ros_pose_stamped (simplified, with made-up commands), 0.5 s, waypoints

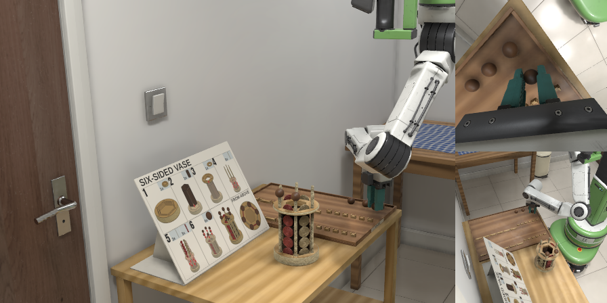R 518 -60 39, 0 0 -100, -81 59 0, 23. Base. Camera 29 1780 774, 47 -84 -28, -88 -48 -3
pose: {position: {x: 0.5178, y: -0.0597, z: 0.0387}, orientation: {x: -0.453, y: 0.892, z: -0.001, w: 0.002}}
gripper: {position: 0.0230}
base: {forward: 0.0000, left: 0.0000, turn_left: 0.000}

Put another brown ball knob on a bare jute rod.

pose: {position: {x: 0.5624, y: 0.0830, z: 0.1712}, orientation: {x: -0.588, y: 0.809, z: -0.003, w: 0.002}}
gripper: {position: 0.0201}
base: {forward: 0.0000, left: 0.0002, turn_left: 0.000}
